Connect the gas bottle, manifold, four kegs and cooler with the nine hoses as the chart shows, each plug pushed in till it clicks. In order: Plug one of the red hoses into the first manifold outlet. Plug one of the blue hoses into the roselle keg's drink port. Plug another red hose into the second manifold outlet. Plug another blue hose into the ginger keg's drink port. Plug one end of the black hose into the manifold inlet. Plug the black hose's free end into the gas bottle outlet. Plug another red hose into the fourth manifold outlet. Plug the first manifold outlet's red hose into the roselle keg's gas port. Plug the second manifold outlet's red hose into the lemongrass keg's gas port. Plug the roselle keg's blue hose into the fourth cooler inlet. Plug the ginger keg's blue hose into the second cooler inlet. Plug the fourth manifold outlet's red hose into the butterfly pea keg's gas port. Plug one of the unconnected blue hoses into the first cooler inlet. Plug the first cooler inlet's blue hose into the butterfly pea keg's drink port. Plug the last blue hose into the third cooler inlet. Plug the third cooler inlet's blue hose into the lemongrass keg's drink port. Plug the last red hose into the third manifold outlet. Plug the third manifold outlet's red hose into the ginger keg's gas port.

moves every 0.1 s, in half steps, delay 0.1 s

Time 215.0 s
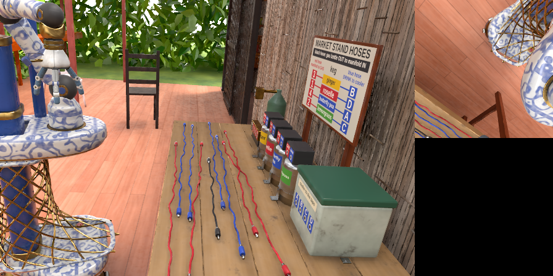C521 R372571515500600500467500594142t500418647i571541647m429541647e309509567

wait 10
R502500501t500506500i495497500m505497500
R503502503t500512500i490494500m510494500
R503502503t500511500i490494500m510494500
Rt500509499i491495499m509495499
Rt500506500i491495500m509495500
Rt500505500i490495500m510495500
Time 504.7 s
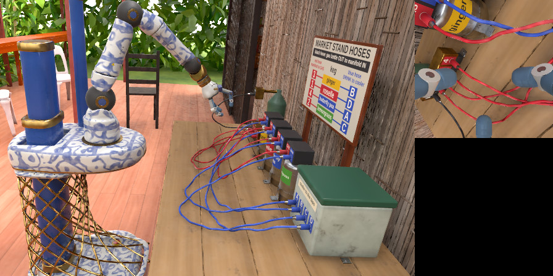C521 R516601596562578502422562497060t500462639i533519640m467519639e418502564

R430528498
R448522499
R470514499
hold
hold
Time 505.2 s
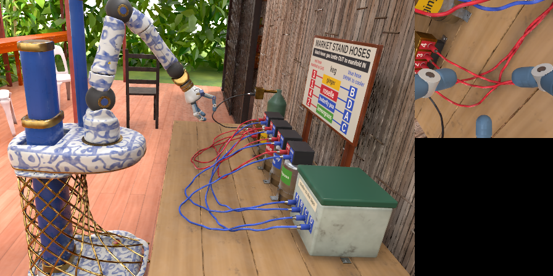C521 R502606595562578502422562497060t500462639i533519640m467519639e413500563

hold
hold
hold
hold
hold
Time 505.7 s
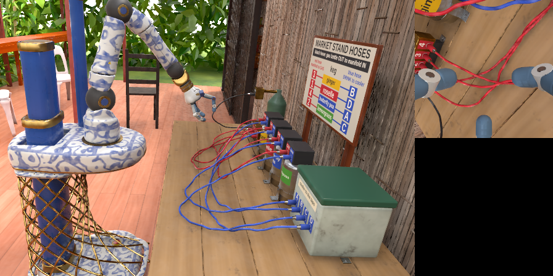C521 R502606595561579502421562497060t500462639i533519640m467519639e413500563

hold
hold
hold
hold
hold
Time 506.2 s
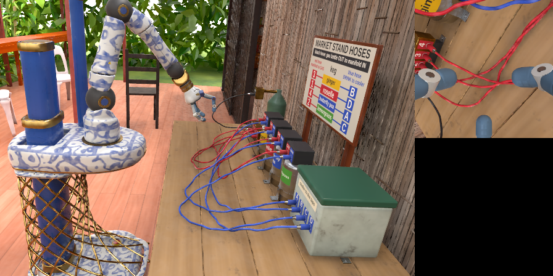C521 R502606595561579502421561497060t500462639i533519640m467519639e413500563

done
